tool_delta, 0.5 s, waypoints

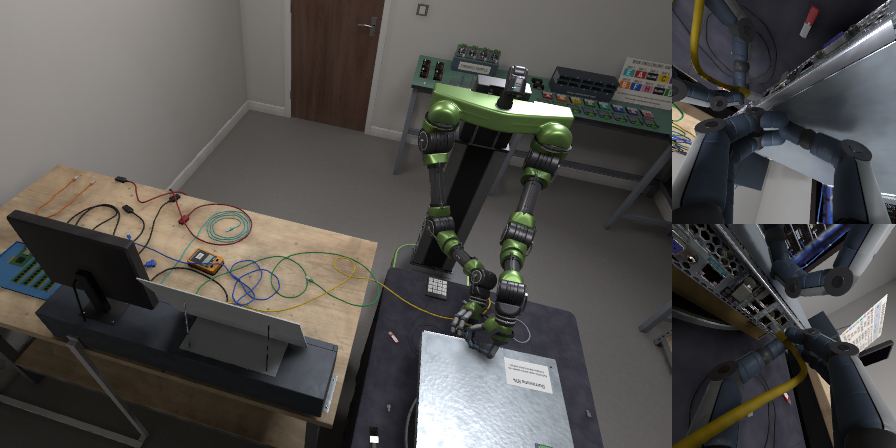R 529 1196 688, -64 8 -76, -41 -87 26, 2, tips 0 -7 142, 12 10 145, -12 16 147. L 552 1166 625, -48 87 -8, 46 17 -87, 0, tips 0 4 128, 12 -5 128, -12 -5 130. Base. Camera 2107, 6 70 71, 100 -8 0

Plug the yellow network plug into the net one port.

R501499500493496500498t500514493i500481491m500500500 L504502506500500500500t500499500i500500503m500501500 B500500500
